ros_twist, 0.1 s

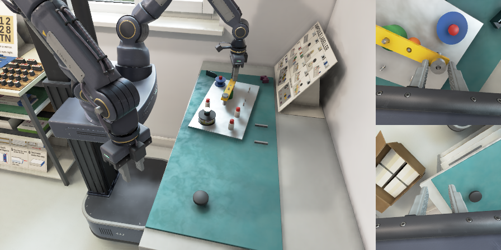R 255 -437 190, 0 0 -100, 48 88 0, 35. L 503 270 79, 0 0 -100, -16 99 0, 34. Base. Camera 461 -833 714, -12 74 -66, 99 16 0

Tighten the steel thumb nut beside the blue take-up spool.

right_twist: {linear: {x: -0.001, y: -0.003, z: -0.001}, angular: {x: 0.00, y: 0.00, z: 0.00}}
right_gripper: {position: 0.035}
left_twist: {linear: {x: -0.001, y: 0.010, z: 0.001}, angular: {x: 0.00, y: 0.01, z: 2.13}}
left_gripper: {position: 0.034}
cmd_vel: {linear: {x: 0.000, y: 0.000}, angular: {z: 0.00}}
